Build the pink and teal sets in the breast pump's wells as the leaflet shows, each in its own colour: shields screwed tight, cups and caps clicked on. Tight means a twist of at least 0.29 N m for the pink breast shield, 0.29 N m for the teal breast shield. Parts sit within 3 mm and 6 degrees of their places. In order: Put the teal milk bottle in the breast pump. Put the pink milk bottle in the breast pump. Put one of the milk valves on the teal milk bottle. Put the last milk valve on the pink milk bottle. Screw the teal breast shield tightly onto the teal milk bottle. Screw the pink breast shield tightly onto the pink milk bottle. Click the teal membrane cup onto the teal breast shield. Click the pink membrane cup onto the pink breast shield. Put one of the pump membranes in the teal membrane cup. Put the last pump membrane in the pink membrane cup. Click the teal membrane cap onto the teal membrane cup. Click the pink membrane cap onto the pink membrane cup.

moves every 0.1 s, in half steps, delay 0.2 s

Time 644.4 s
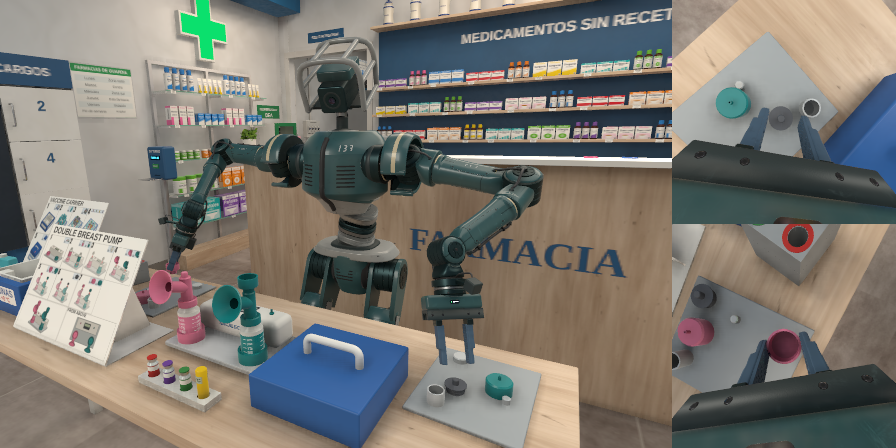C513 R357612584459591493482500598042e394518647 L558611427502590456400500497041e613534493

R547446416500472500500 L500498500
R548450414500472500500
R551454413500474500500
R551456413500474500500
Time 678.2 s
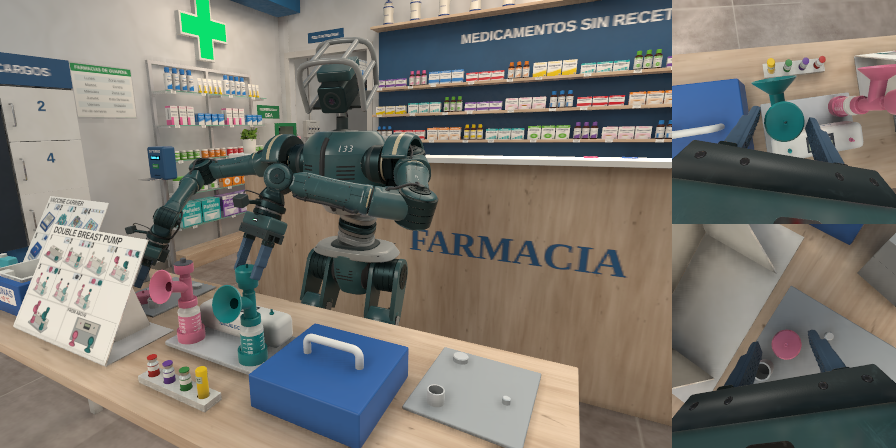C513 R348612544458590488473500596065e380534619 L452574456466590471436500577064e544541466

R503534499 L504438500502498501500
R503542499 L526426497502492501500
R503542499 L554432493501486498500
R503536499 L584448487501484498500
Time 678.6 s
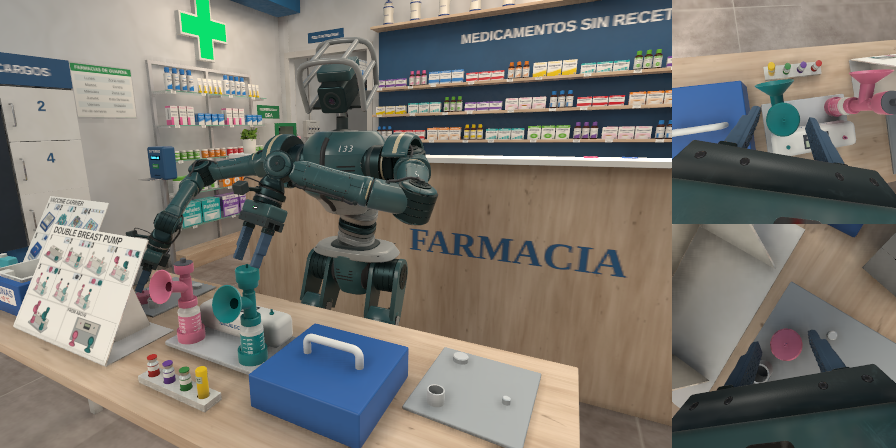C513 R349617544458590488473500596065e380535618 L453565456466590472435500576064e543537466

R500528500500500500497 L598466485503484499500
R500516500 L591488486504484497500
R500506500500500500497 L570500489502488496500
L538504494501494498500
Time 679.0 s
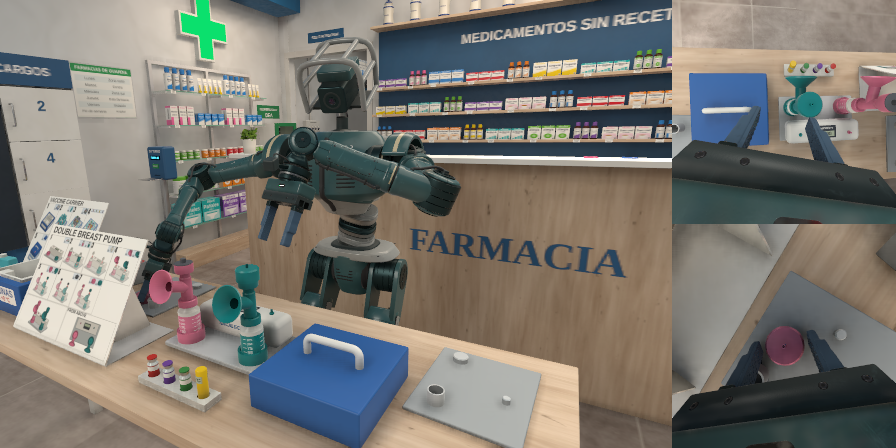C513 R349624544458590488473500596062e380538616 L472555453471590468426500567064e558533464

R500500500500500500497 L514502498
hold
R500500500500500500497
hold
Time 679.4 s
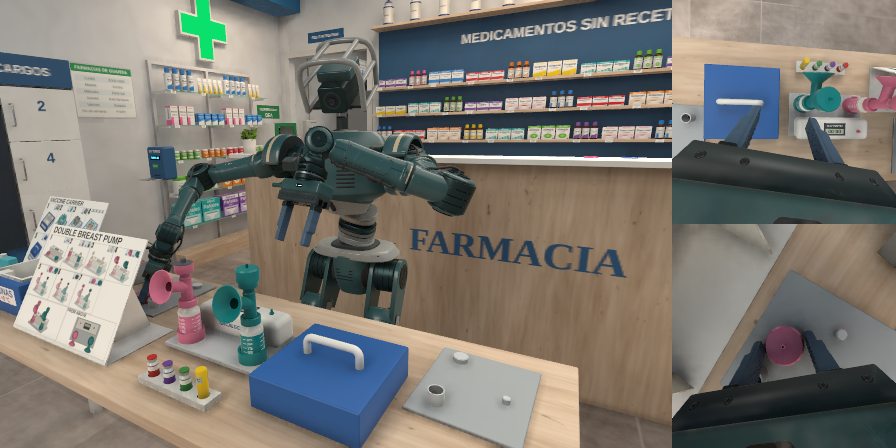C513 R349624543458590488473500596056e380538616 L477555452472591468424500565064e563533465

R500498500500500500497
hold
R500500500500500500497
hold
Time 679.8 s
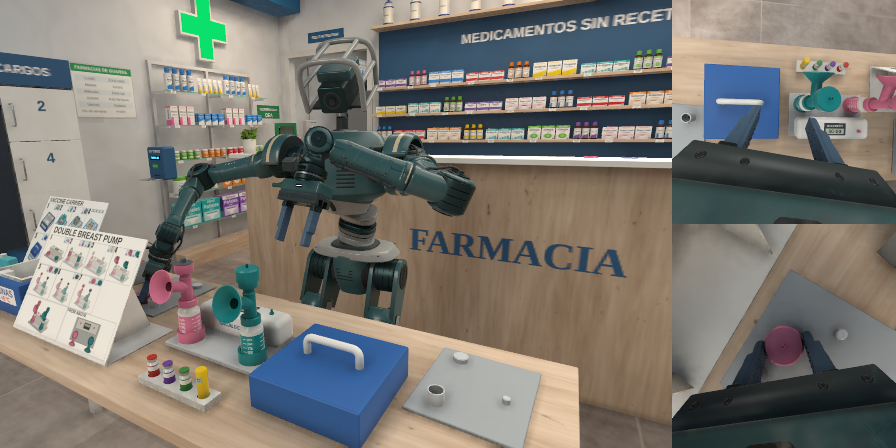C513 R349624544458590488473500596051e380538616 L477556452472591468424500565064e563533465

R500496500500500500497
R504472495500496500500
R510444489500490500497
R527428475500482500500
R545424462500476500500
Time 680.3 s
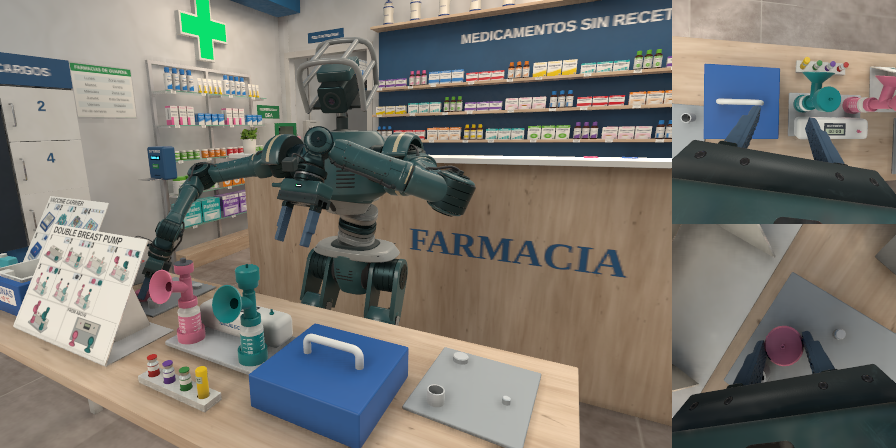C513 R350620543458590487471500596050e380537616 L477556452472591468424500565064e563533465

R558426453500472500500
R561430447500472500500
R565436445500472500500
R565438443500472500500e492490471
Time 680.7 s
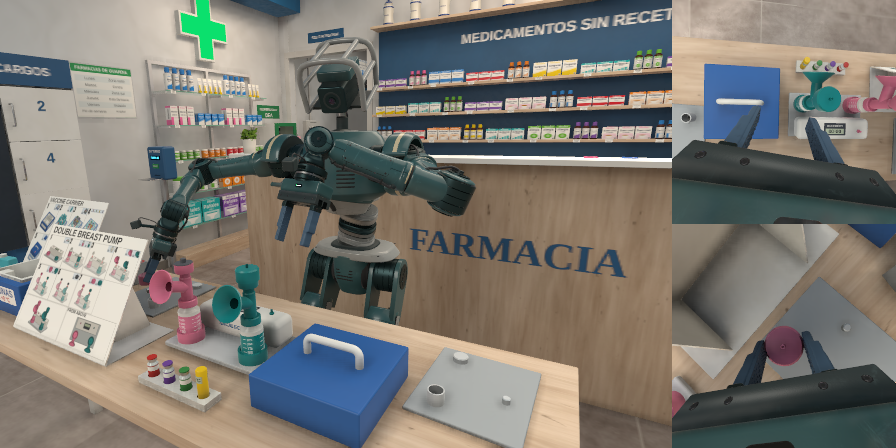C513 R360604535461590480455500589049e380534618 L477556452472591468424500565064e563533465

R568440442500472500500e491492463
R568440442500472500500
R570444443500472500500
R571444441500472500500
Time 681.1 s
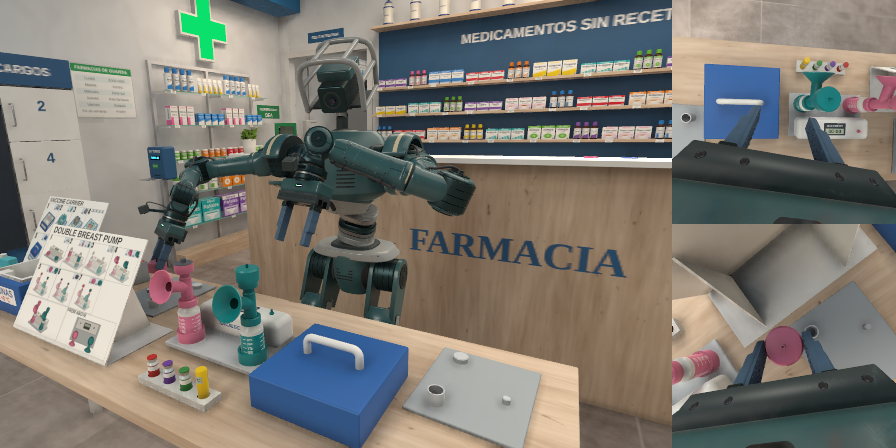C513 R374591522466590472437500578049e378532612 L477556452472591468424500565064e563533465

R571446441500472500500
R572446439500472500500
R573448440500472500500
R574450438500472500500e503484424
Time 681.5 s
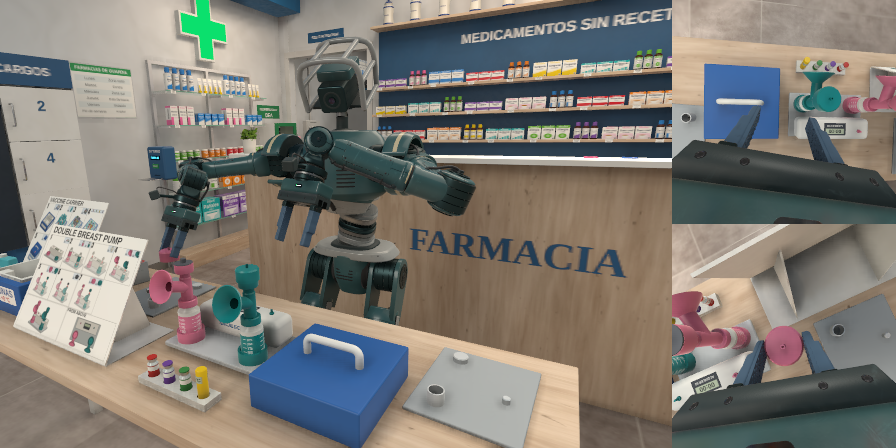C513 R389579510472590466423500563049e377532601 L477556452472591468424500565064e563533465

R574454438500472500500 Le500500500
R573460442500472500500
R562474450500476500500
R547492463500482500500
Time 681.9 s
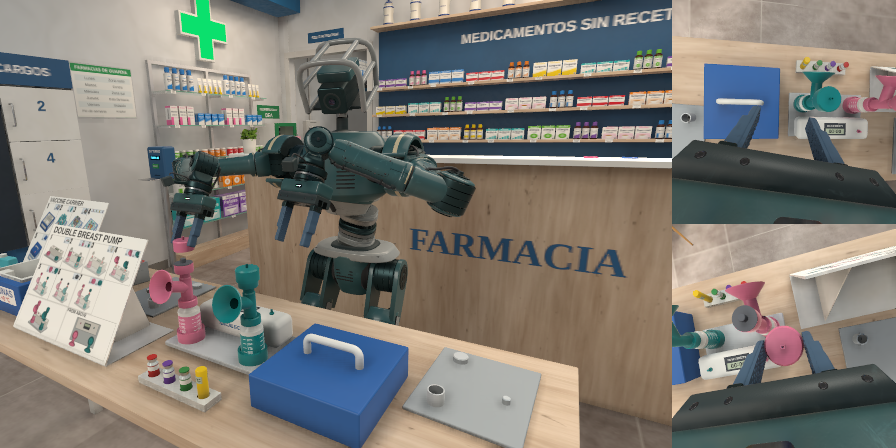C513 R405568497479590461411500546049e378529585 L477555452472591468424500565064e563533465

R526498479
R508500493
hold
hold
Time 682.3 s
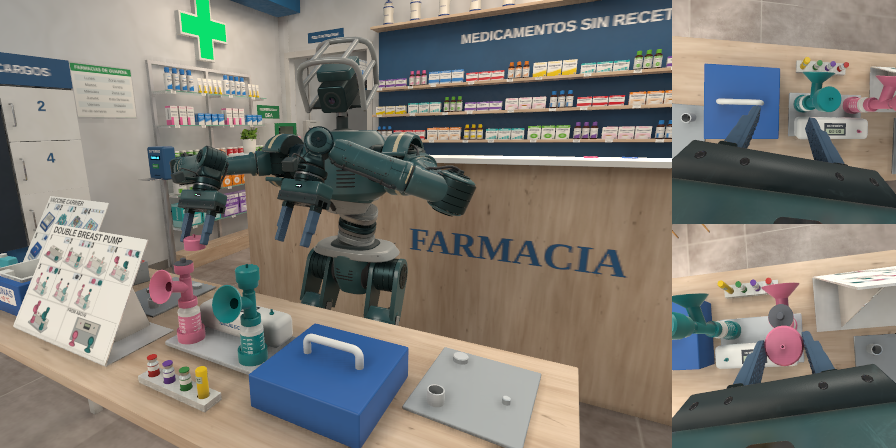C513 R413566490484590459407499536049e380528575 L477556452472591468424500565064e563533465

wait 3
R496504489487500505500
R492506480473500509500
R491508478468500511500
R493506479467500513500
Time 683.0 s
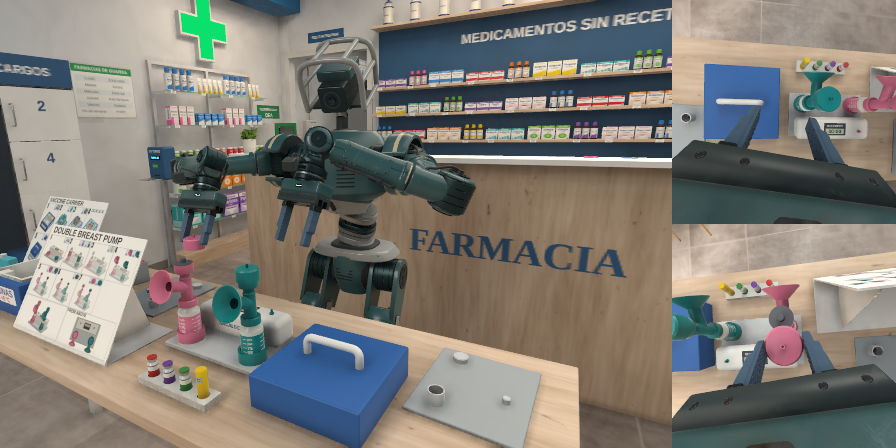C513 R412567489482587453407500536049e380530577 L477556452472591468424500565064e563533465

R493504479467500513500
R492506480470500512500
R494512486480500508500
R499516493
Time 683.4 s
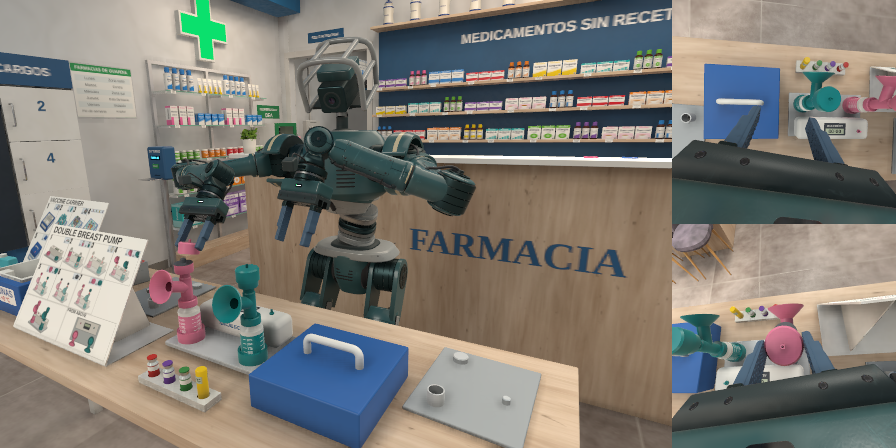C513 R411568485475573436407500536049e380533580 L477556452472591468424500565064e563533465

R500512496
R499510497
R498506495
R496502494
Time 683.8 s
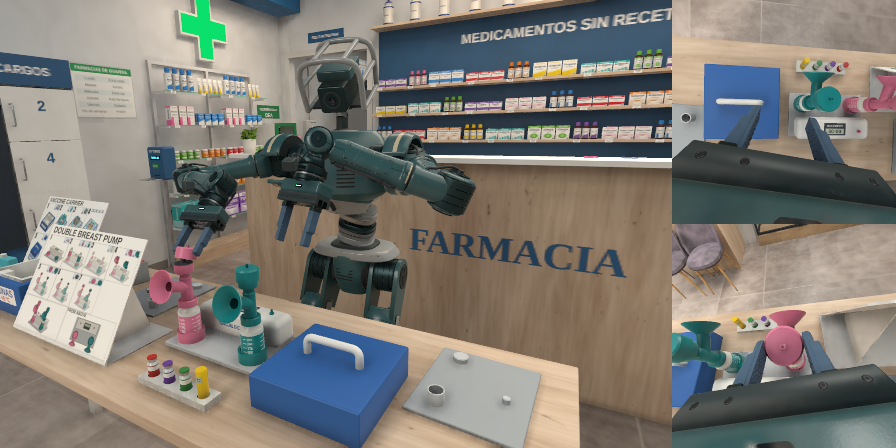C513 R410571483473566430407500536050e380537581 L477556452472591468424500565064e563533465

R497500492503498499500
R497500492505500498500
R496500494509500495500
R498502495514500494500
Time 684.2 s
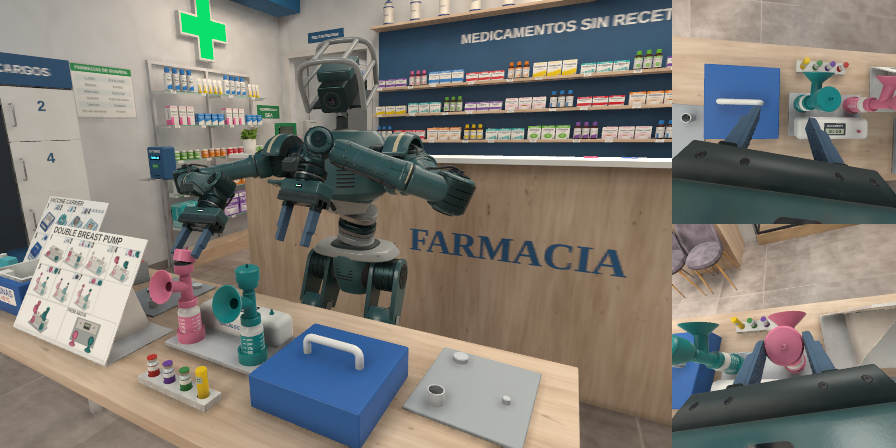C513 R410571481474567431407500536050e380536580 L477556452472591468424500565064e563533465

R497502496520500492500
R499502497524500492500
R499502497524500492500
R499502497524500492500
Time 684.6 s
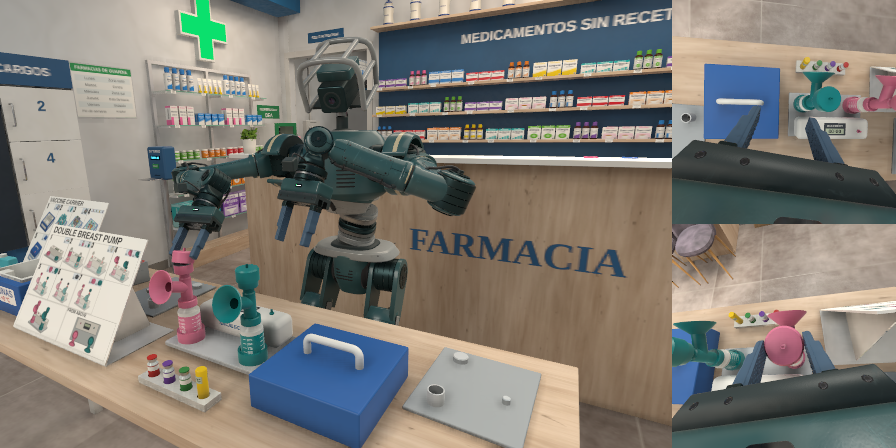C513 R409572480476575438407500536050e381535577 L477556452472591468424500565064e563533465

R499504497522500491500
R501504498520500492500
R502506501513500495500
R501506503508500497500
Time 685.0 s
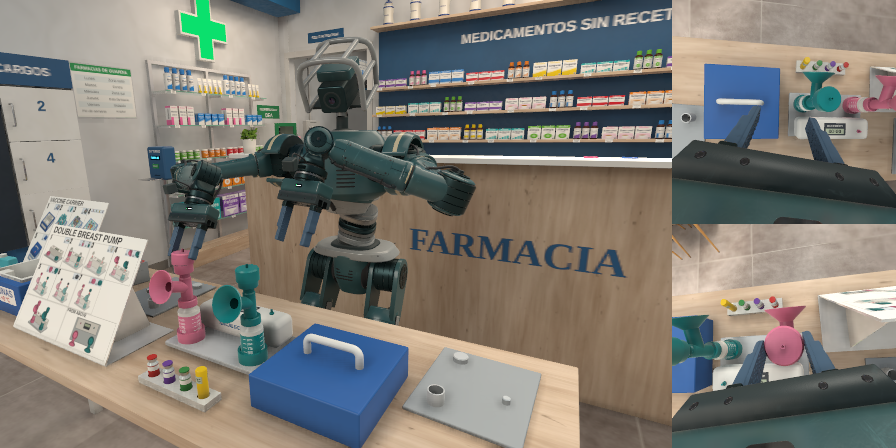C513 R409572480482586452407500536050e382532571 L477556452472591468424500565064e563533465

hold
R500502500503500499500
hold
hold
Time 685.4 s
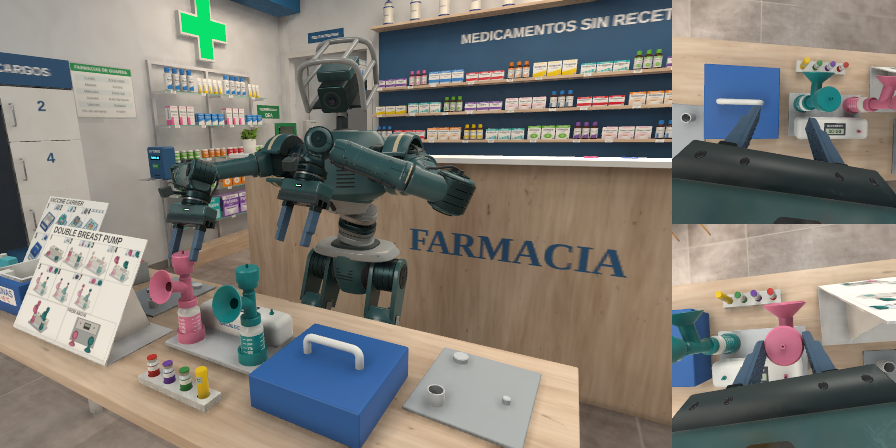C513 R409573480484589458407500536050e383532569 L477556452472591468424500565064e563533465

R500506500500500500490
R500514500
R500520500
R499524502
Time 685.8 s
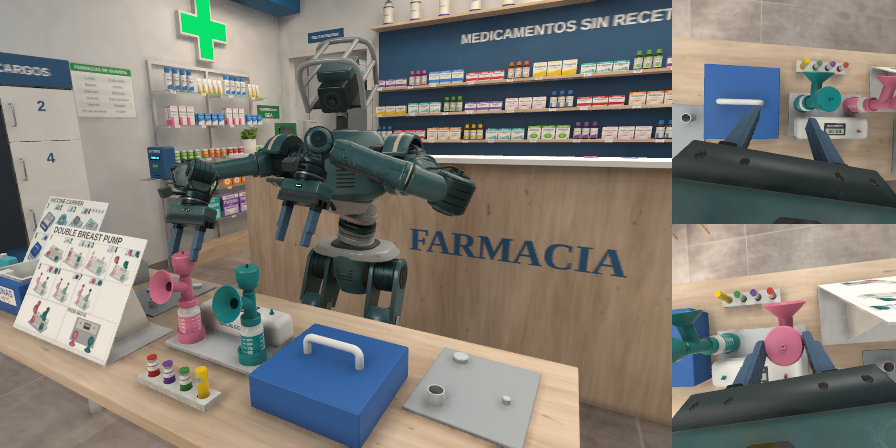C513 R409574480484590459407500536050e383532569 L477556452472591468424500565064e563533465

R499524502
hold
R499514502
R499504502
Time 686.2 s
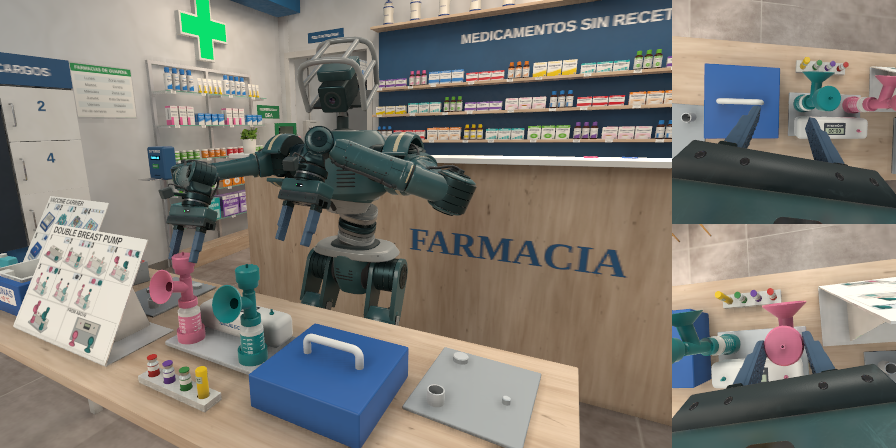C513 R409574480484589458407500536050e383533569 L478555453472591468424500565064e563533465

R497492501
R500484500
R500482500
hold
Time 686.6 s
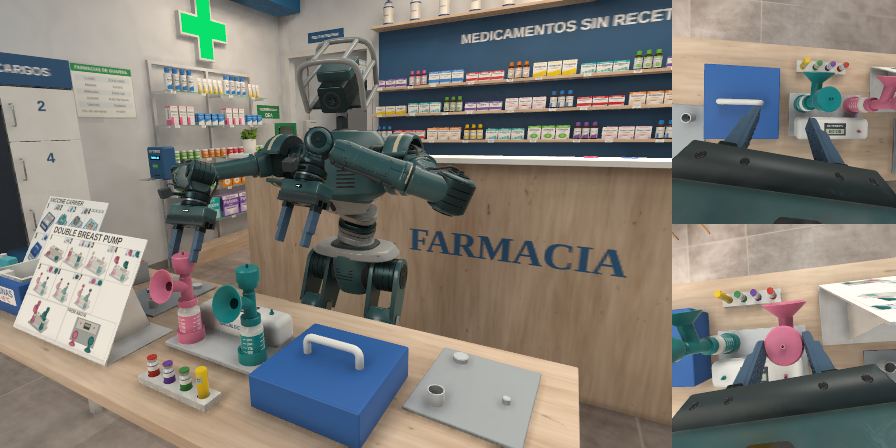C513 R409573480485590459407500536050e383532569 L477556452472591468424500565064e563533465

hold
hold
hold
R499510502
R499518502
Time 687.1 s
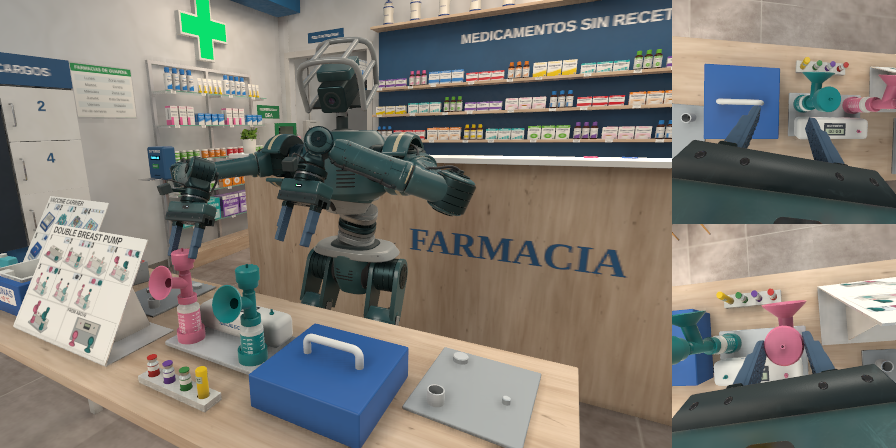C513 R409572480484590459407500536050e383532569 L477556452472591468424500565064e563533465

R500514500
R500504500
hold
hold
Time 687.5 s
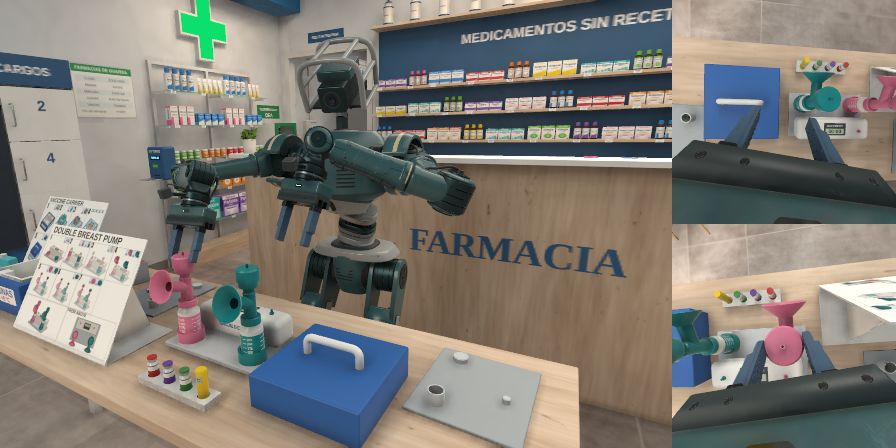C513 R409574480484590459407500536050e383533569 L477556452472591468424500565064e563533465

R499500502500500500514
hold
hold
hold
R501484498
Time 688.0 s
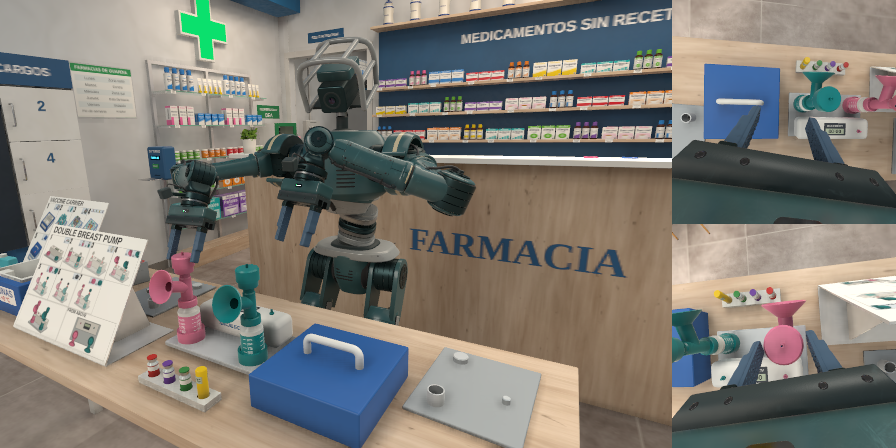C513 R409574480484590459407500536064e383533569 L477556452472591468424500565064e563533465

R500454500
R493432510500504500500
R481428531500510500500e490462520
R463440553503516499500
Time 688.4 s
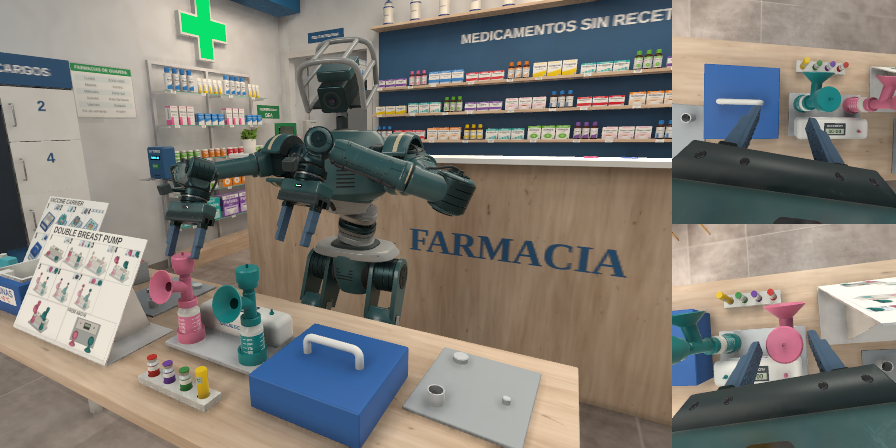C513 R409568480484590459407500536064e383529569 L477556452472591468424500565064e563533465

R446456574503520499500
R446478576503518499500
R453494564503514499500
R469502541501510498500
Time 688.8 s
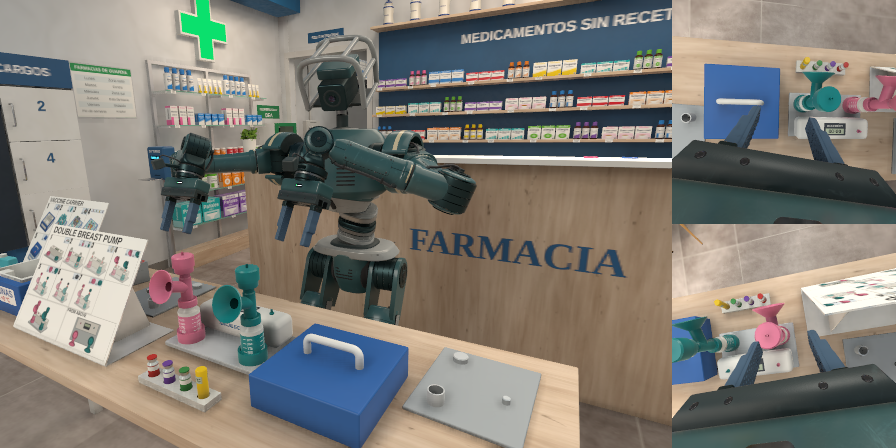C513 R402557490480590461411500545064e380525577 L477556452472591468424500565064e563532465

R487502518
hold
R500500500
hold
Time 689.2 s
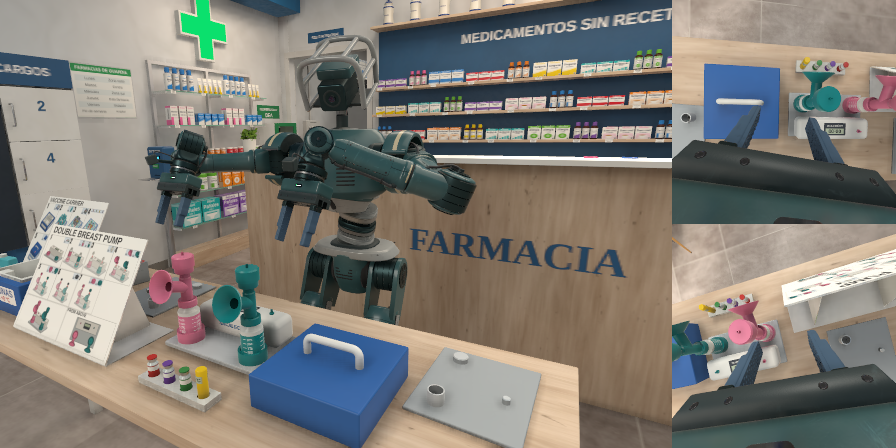C513 R395556500478590463415501552064e378525587 L477556453472591468424500565064e563532465

hold
hold
hold
hold
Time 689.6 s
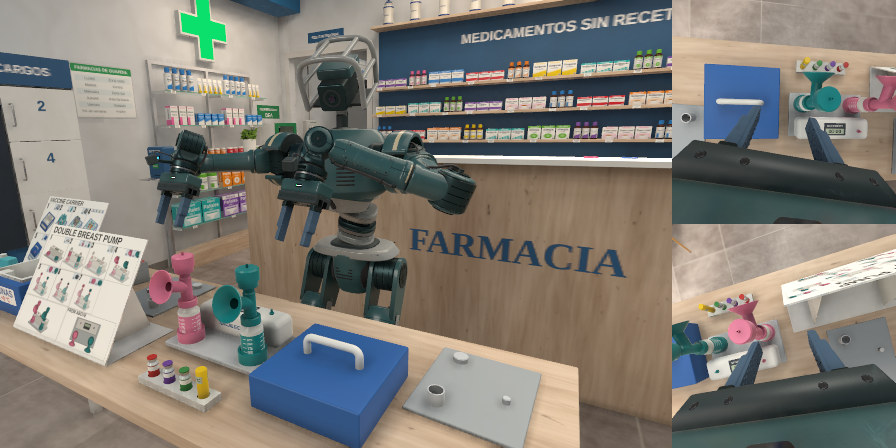C513 R395556500478591463415501552064e378524587 L477556452472591468424500565064e563532465

hold
hold
hold
hold
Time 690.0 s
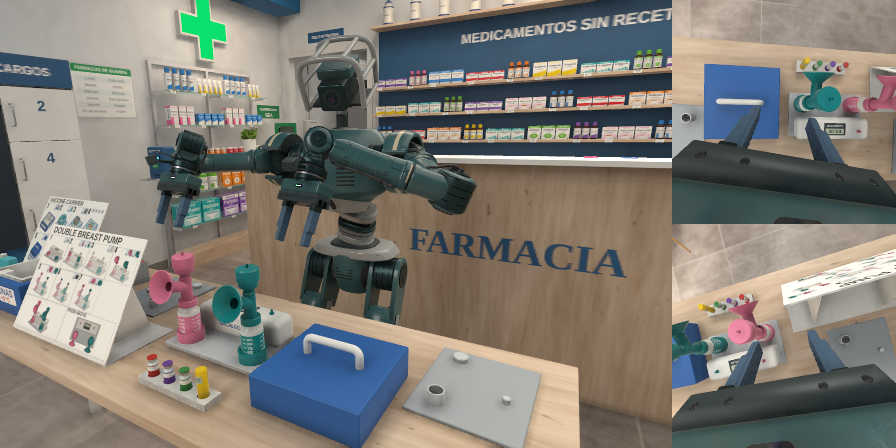C513 R395556500478591464415500552064e378524587 L477556452472591468424500565064e563532465

done
